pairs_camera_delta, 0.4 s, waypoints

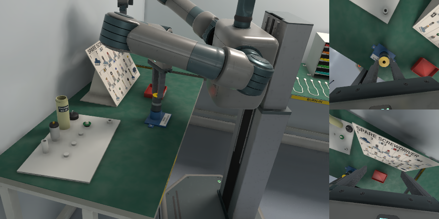R -202 -386 1413, -8 87 49, -7 -50 87, 128. L -32 -73 1280, -8 87 49, -50 -46 73, 39. Camera 701, 8 -87 -49

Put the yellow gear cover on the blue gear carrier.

R: position x=+0 y=+0 z=+0 rotation rx=+0.1 ry=+0.0 rz=+0.1 | L: position x=-1 y=+3 z=+2 grip=-4
